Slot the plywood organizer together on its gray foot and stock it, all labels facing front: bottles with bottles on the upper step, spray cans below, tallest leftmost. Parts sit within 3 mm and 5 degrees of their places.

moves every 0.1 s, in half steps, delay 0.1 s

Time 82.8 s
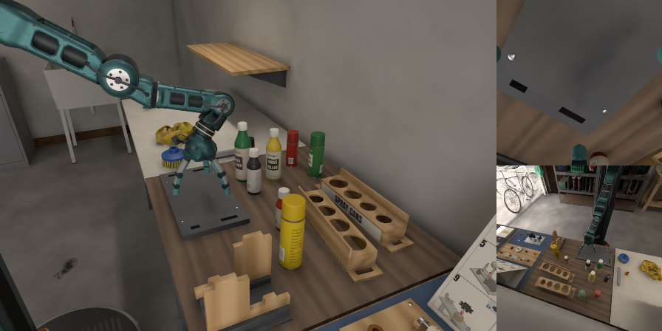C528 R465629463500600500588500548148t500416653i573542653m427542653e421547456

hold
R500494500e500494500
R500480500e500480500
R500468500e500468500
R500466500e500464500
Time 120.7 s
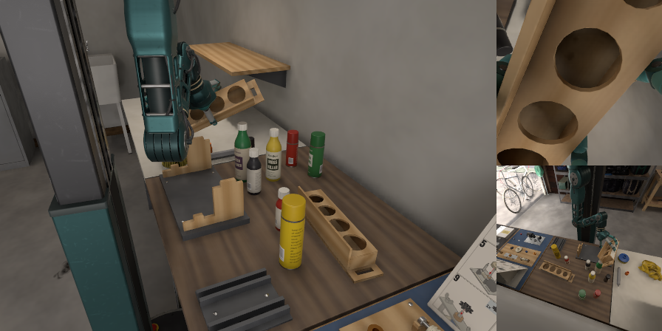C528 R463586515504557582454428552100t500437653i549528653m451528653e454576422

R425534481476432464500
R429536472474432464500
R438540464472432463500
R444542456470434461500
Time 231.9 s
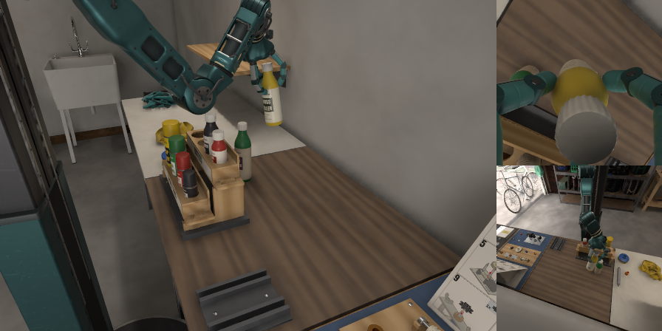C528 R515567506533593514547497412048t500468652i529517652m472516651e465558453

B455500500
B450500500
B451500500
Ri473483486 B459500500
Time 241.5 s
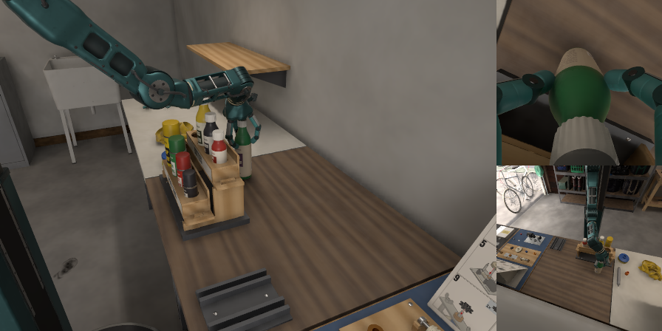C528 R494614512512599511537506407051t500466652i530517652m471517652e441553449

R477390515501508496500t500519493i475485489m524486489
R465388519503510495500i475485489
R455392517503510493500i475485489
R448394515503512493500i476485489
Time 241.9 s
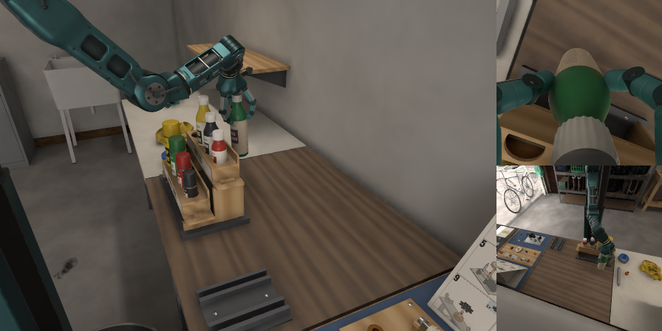C528 R489592515516598512532506406051t500466652i530517652m471517652e438555450

R444394515509514496500
R442396516514516497500
R433406503510518500500
R424424489505518505500
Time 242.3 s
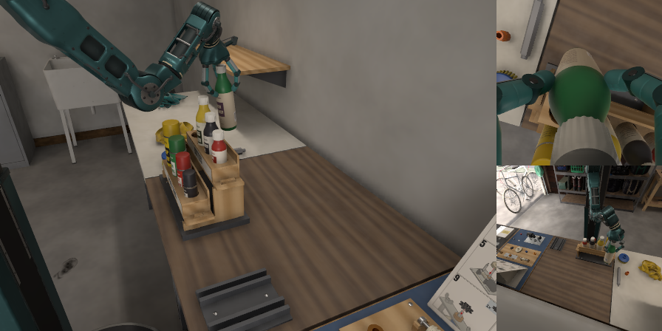C528 R478570519521596516523511403051t500466652i530517652m471517652e433556454

R422458467494518511500
R430492449486514513500
R452518457486510511500
R474530475489506506500
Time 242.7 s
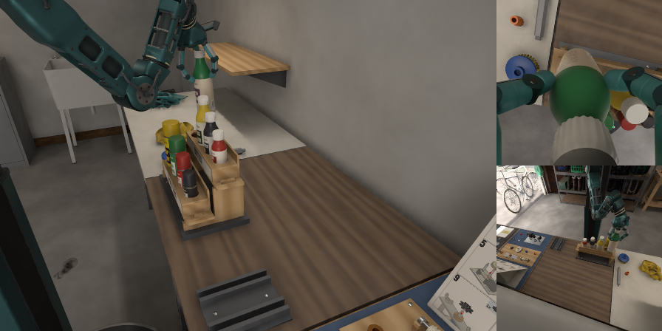C528 R461560512517598511510510401051t500466652i530517652m471517652e428557455

R489522488495502503500
hold
hold
hold
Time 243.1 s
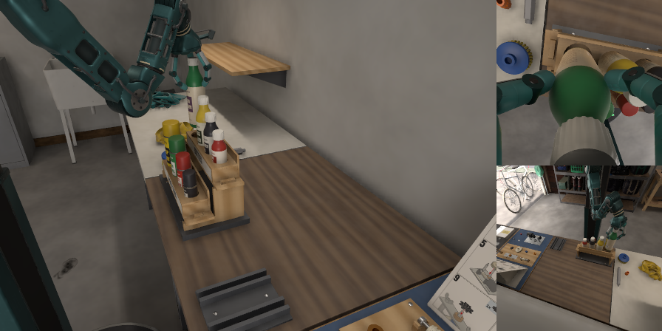C528 R458565508514599507507506400051t500466652i530517652m471517652e425560453

R502512500
R504528499498500500500
R502530500
R502520500
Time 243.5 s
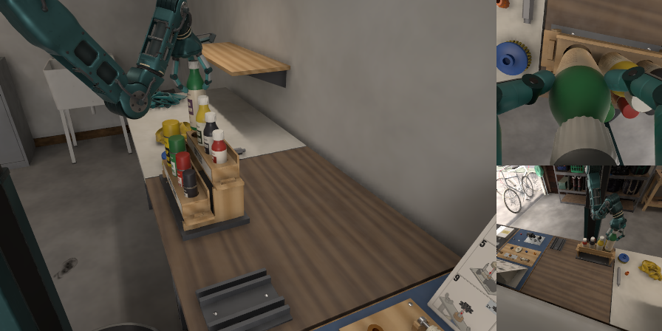C528 R458568509514599506507505400051t500466652i530517652m471517652e424561452

R500516500
R500512500
R498510500i476485489
R498512498i476485489
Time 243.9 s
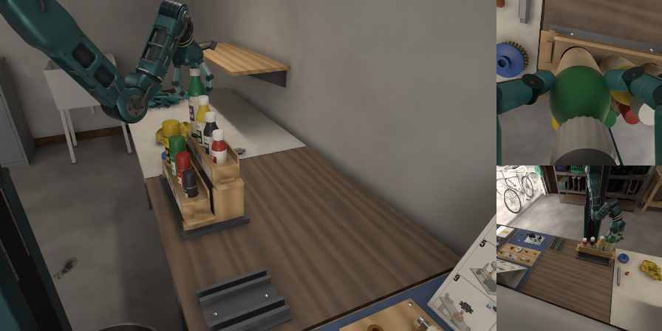C528 R459573509514599505507504400051t500466652i530517652m471517652e423563450

R500516498i476485489
R500518500i476485489
R500526500i476485489
R500532498i476484489
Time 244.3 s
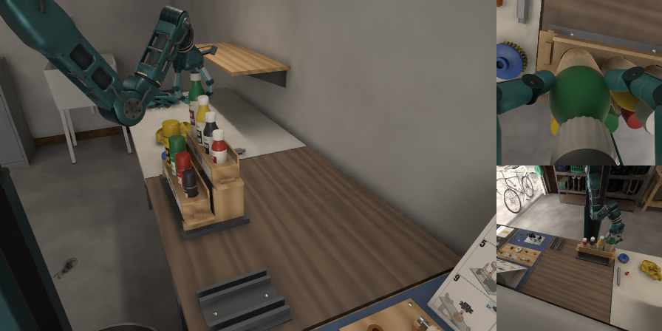C528 R459577509514599505507504400051t500466652i530517652m471517652e422564448

R498530498i476484489
R498522498i476484489
R500510498i476484489
Ri476484489
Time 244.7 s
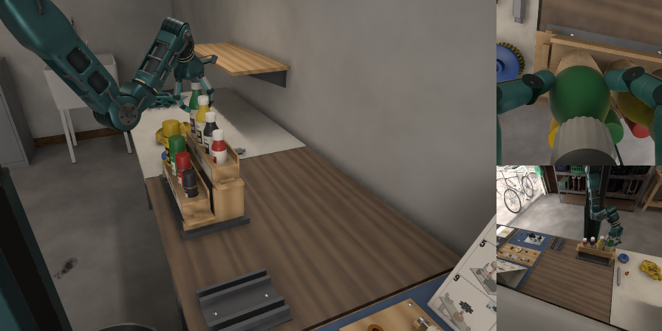C528 R459584509514599506507505400051t500466652i530517652m471517652e419566445

R500500500i476484489
Ri476484489
R500502500t500515495i482488492m518489492
R500504500t500505499i494496498m506496498
Rt500499500i501500500m499500500
Rt500499500
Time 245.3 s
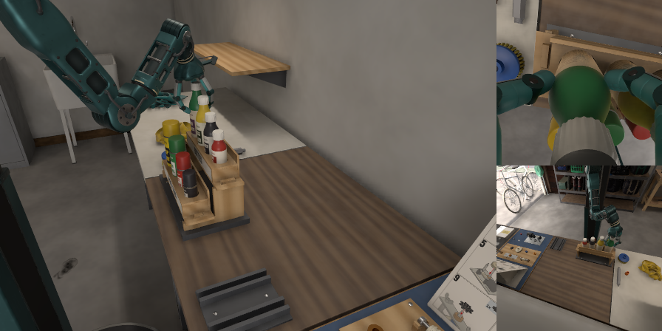C528 R459584509514599506507505400052t500466652i530518652m470517652e419566445

R500498500t500498500i501501500m499501500
R500478500t500498500i501501500m498501500
R500452500t500494500i505503500m494503500
R500424500t500491500i507504500m492505500
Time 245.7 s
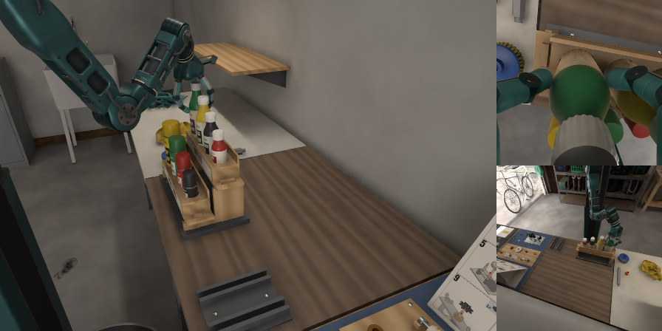C528 R459582509514599505507505400057t500463652i532519652m468518652e420566446

R500402500t500493500
R498392509504500499500
R490396520510498500500
R456432535520492500500
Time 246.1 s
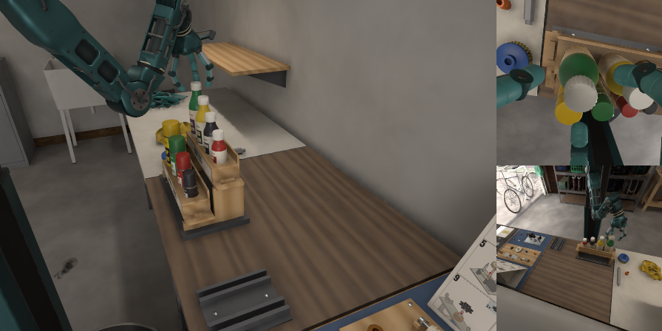C528 R458560510515599509507508401073t500455652i539522652m461523652e428556458

R420476549527484501500
R395502546521478504500
R385510538513474503500
R384504534502472502500
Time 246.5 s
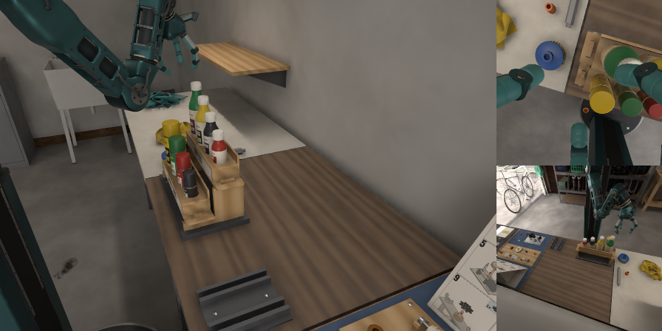C528 R443554519512596524517522404074t500455652i539523652m461523652e422558458

R386494531496470501500
R388484531492468500500
R386480529489466498500
R383480526493468497500
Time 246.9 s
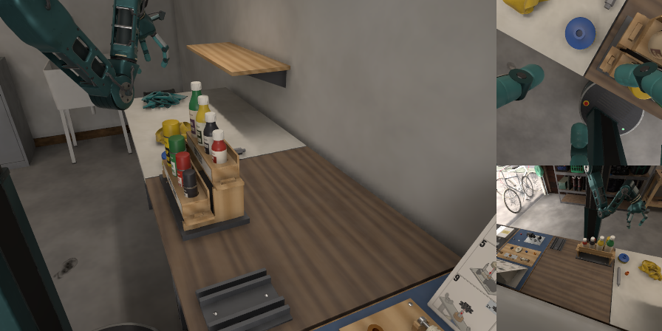C528 R418553526506597525538521410074t500455652i539523652m461523652e411558464

R384484524497470496500
R390486520500472498500
R400488518502474498500
R421488514502478498500
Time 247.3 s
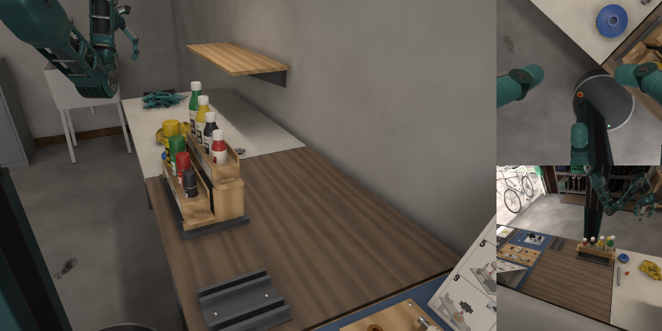C528 R392549531504597522559516421074t500455652i539523652m461523652e399553471

R445492509500484498500
R473494506
R492498502
hold
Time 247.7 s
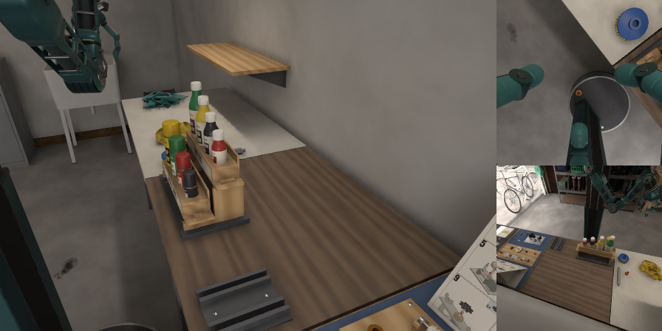C528 R379547533503597523568515428074t500455652i539523652m461523652e391551474

hold
hold
hold
hold
